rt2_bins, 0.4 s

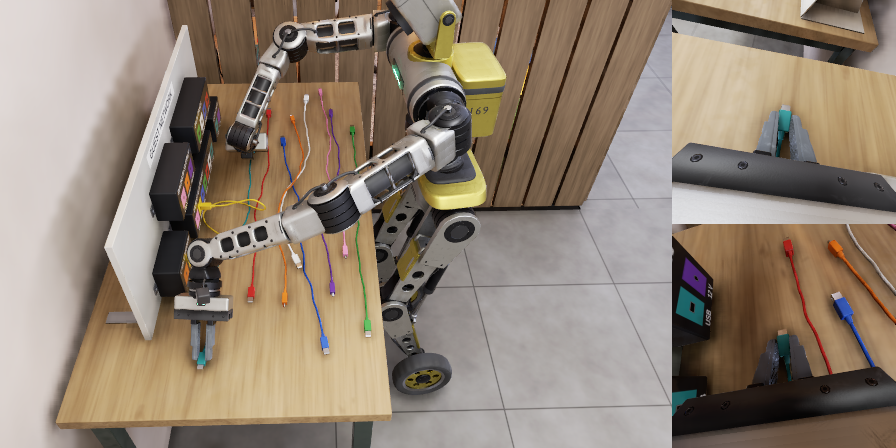R 481 -190 22, -7 -70 -71, -99 10 0, 16. L 598 487 21, 13 69 -71, 98 -18 0, 16. Base. Camera 403 1137 1039, -9 -69 -72, -99 13 0

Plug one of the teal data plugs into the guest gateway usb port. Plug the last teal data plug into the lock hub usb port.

0 128 130 154 128 128 137 255 124 113 158 128 128 122 255 128 128 128
